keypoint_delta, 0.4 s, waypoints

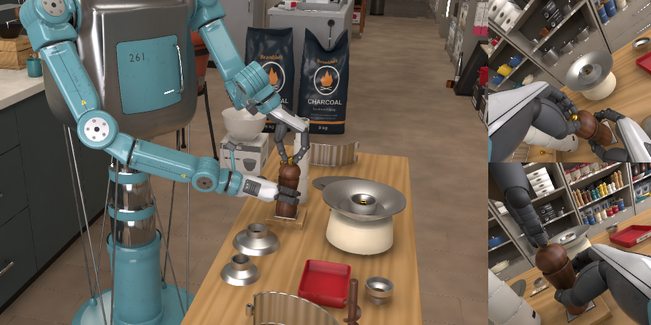R 124 629 1332, 68 41 61, 67 0 -75, 38, tips 16 20 124, 21 73 125, 5 74 125. L 128 532 1335, -1 100 -1, -100 -1 -2, 9, tips 15 -34 123, 24 -60 124, 6 -58 125. Base. Camera 1490, 1 38 92, 100 -2 0

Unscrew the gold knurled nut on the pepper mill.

R498501501512498488492498509t501520496i499487497m499492498 L500499499512501492489500509t502485495i498507498m500507497 B500500500
